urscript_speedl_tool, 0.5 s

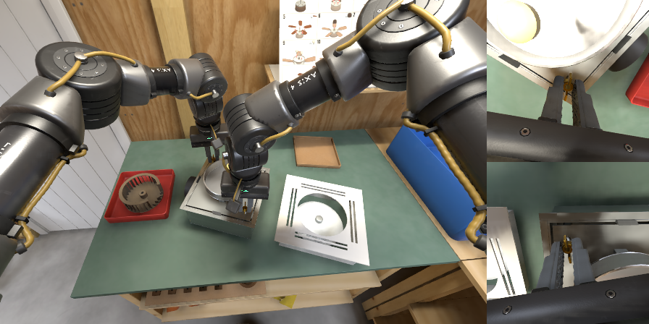R 4 515 316, 0 100 0, -100 0 6, 13. L -97 514 497, 0 100 0, -99 0 -13, 13. Base. Head 0 47. Camera 648, 0 73 68, 100 0 0

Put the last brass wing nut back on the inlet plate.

speedl(in_tool([0.000, 0.000, 0.025, 0.00, 0.00, 0.00]), a=5) # right
rq_move(255) # right
speedl(in_tool([0.000, 0.000, 0.025, 0.00, 0.00, 0.00]), a=5) # left
rq_move(255) # left
set_base([0.000, 0.000, 0.000])
set_head([0.00, 0.00])
